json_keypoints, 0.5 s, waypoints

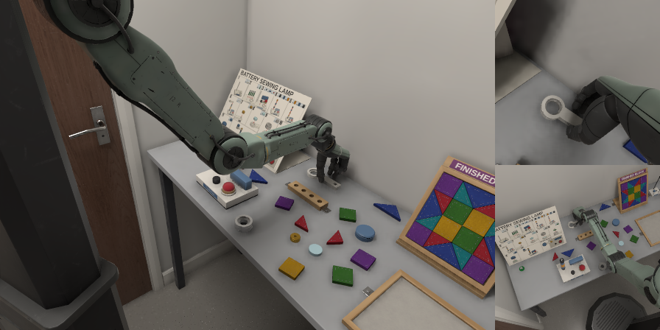R 723 -263 30, 0 0 -100, 92 -39 0, 38, tips 20 27 149, 31 85 150, 8 85 150, -14 49 79. Base. Camera -281 -465 704, 74 39 -54, 47 -88 2
{"arm": {"points": [723.5, -263.2, 149.7, 696.4, -251.6, 29.8, 750.2, -274.5, 29.7], "thumb": [19.5, 27.3, 148.8], "index": [30.7, 85.0, 149.9], "middle": [7.8, 84.7, 149.6], "ring": [-13.7, 48.6, 79.4]}, "base": [0.0, 0.0, 0.000]}

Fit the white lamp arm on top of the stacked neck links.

{"arm": {"points": [723.0, -262.6, 136.7, 696.8, -251.4, 16.7, 749.3, -273.7, 16.7], "thumb": [19.5, 29.2, 148.8], "index": [30.7, 83.4, 149.9], "middle": [7.7, 83.3, 149.6], "ring": [-13.6, 48.3, 79.3]}}
